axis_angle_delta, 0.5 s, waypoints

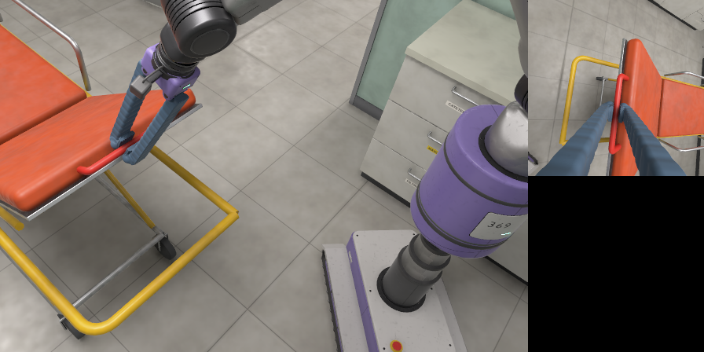R 61 -930 1152, -23 -38 -90, -64 -64 43, 12. Camera 717 -763 1871, -62 12 -78, 8 99 9

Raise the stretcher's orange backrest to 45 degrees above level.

position: -4.8 -4.5 9.2; rotation: -0.85 0.53 0.02 3.0; gripper: 0.0
